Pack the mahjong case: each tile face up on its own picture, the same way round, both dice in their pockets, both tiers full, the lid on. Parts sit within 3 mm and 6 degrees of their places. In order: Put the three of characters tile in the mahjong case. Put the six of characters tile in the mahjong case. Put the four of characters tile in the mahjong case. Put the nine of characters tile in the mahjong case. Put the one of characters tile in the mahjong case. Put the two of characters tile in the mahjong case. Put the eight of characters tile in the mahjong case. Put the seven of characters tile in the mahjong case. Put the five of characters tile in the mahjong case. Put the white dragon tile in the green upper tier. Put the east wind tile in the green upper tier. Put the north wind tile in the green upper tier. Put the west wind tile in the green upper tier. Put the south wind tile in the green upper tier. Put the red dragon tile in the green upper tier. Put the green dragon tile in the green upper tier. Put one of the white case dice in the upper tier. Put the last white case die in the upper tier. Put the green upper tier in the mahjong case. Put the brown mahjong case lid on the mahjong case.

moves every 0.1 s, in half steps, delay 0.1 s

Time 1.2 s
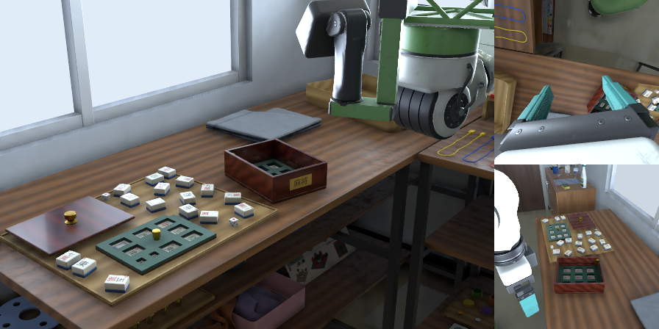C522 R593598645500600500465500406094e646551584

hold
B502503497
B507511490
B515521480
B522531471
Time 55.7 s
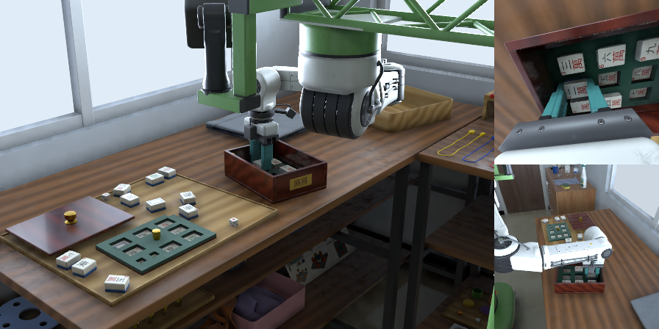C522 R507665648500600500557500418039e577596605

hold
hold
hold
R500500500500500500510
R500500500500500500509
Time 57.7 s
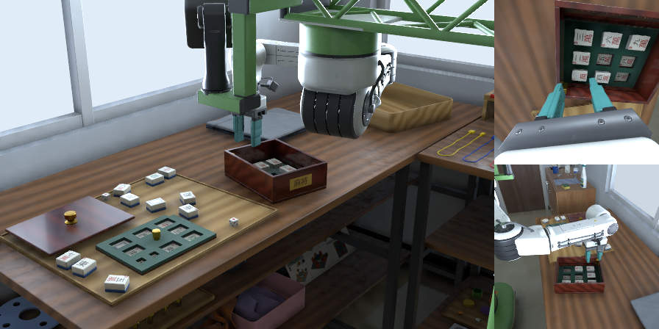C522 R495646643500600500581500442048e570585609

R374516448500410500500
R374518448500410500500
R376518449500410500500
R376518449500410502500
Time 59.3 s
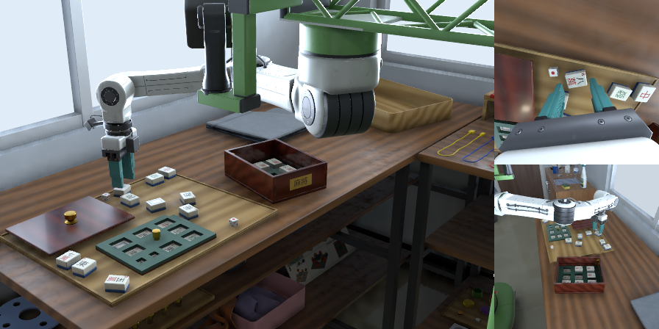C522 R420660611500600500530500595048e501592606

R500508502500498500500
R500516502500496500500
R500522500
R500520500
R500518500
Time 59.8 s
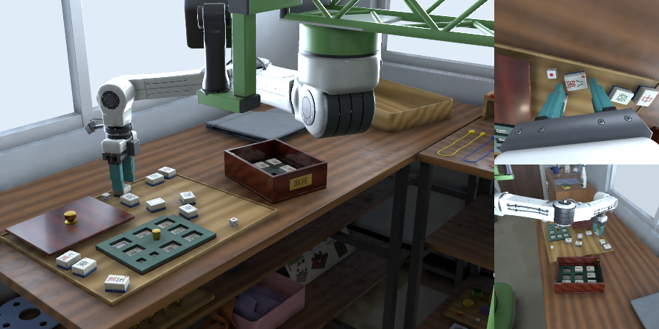C522 R420663611500600500528500596048e501593605

R500516500500500500480
R500512500
R500506498
R500502498
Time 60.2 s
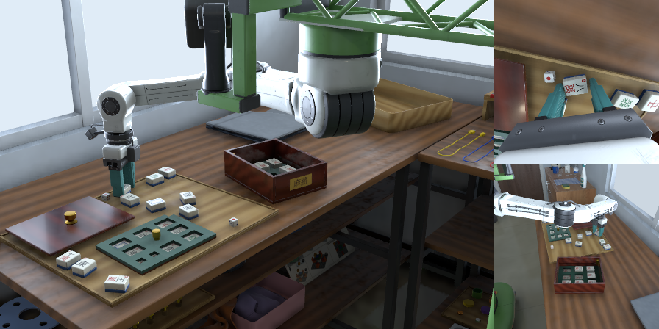C522 R420667611500600500528500596048e501595605

hold
hold
hold
hold
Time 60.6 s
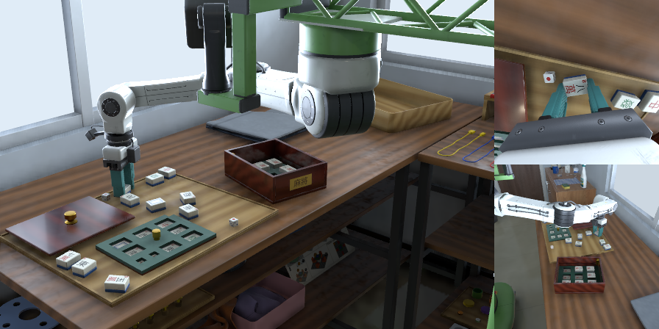C522 R420667611500600500528500596039e501596605

hold
R500472500
R506446501500498500500
R534432504500490500500e539472519
R568438508500480500500
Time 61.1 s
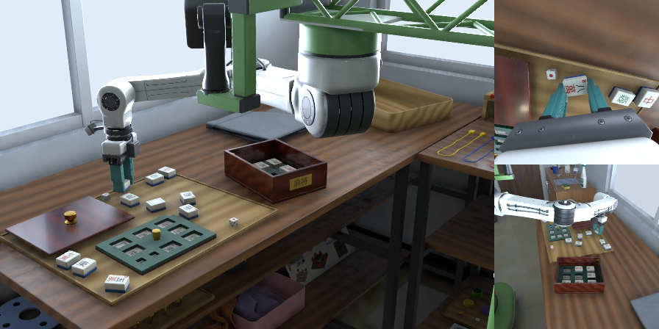C522 R420662611500600500528500596039e501593606

R602450511500474500500
R620464514500470500500
R630476514498468500500
R632480514498468500500
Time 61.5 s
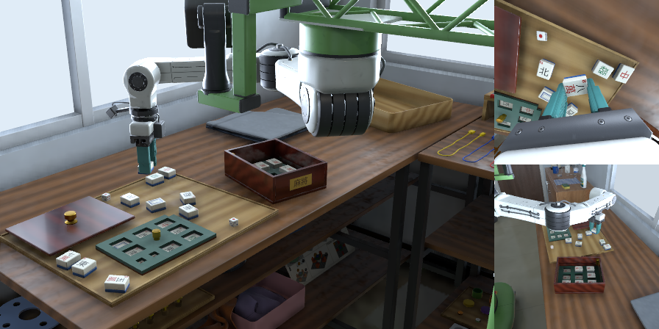C522 R439651613500600501511499599039e521588612

R633482512499468498500
R633482512499470498500
R633480512500470500500
R634480515500468500500
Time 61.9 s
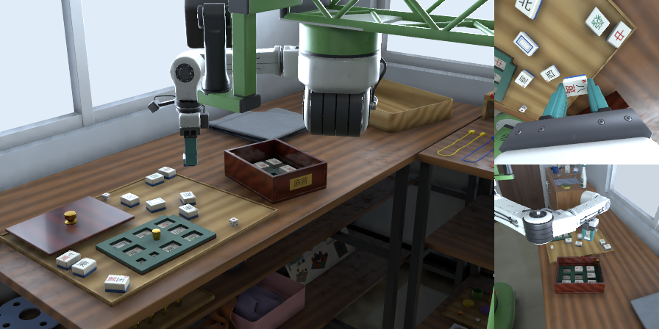C522 R466647616500600500488500599039e549585614

R632486514499468498500
R632492514499468498500
R633494512498470500500
R633496512500470500500
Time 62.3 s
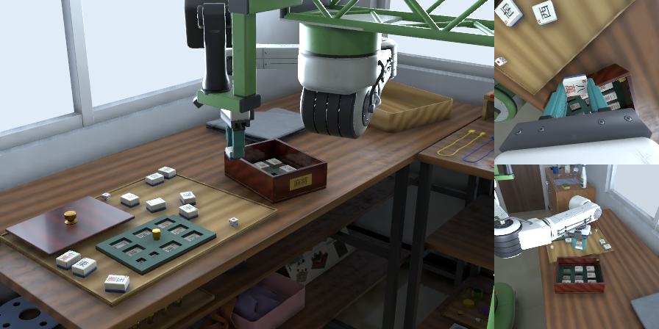C522 R494644620500600500466500594039e575582607

R622500512500472500500e601506437
R608504513500474498500
R576512509500482498500
R544518504500490498500
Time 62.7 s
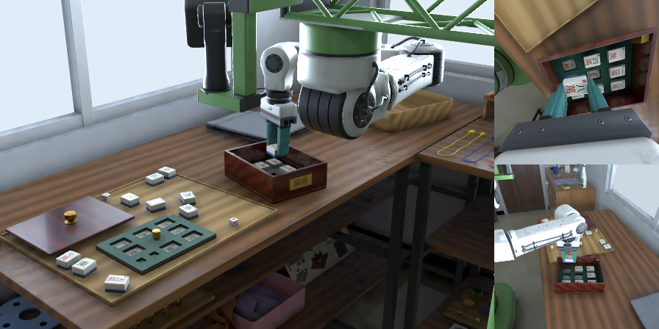C522 R520644623499600500447500585039e597582594

R518514502
hold
R500500500
hold
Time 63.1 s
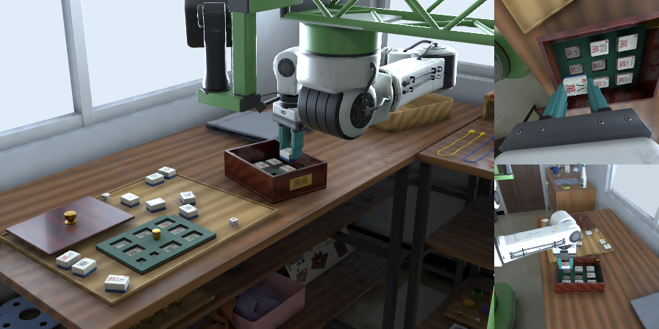C522 R526647623500600500443500582039e601584591

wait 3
R500526500
R499552498
R499566498
R500562500
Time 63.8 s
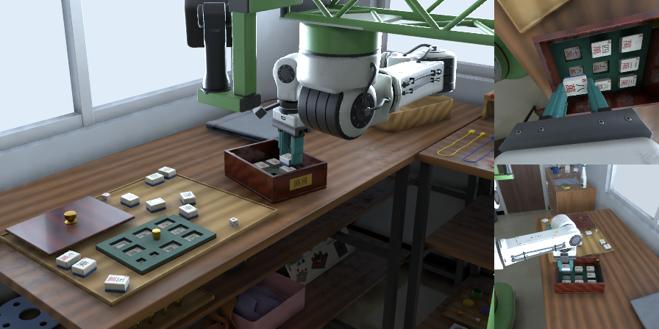C522 R525652623500600500443500582039e601587591

R502550500
R500534500
R500520500
R500514500
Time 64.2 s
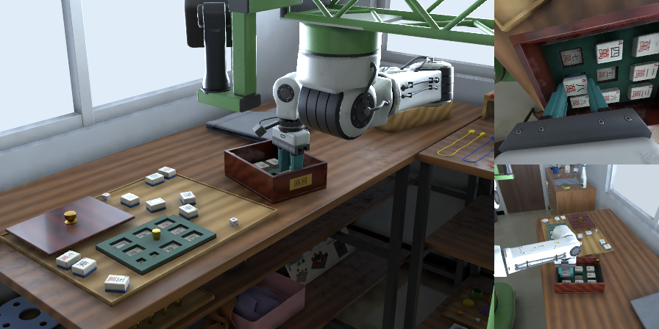C522 R525663623500600500444500583039e600592591

R500508500
R500506500
R500504500
R500504500
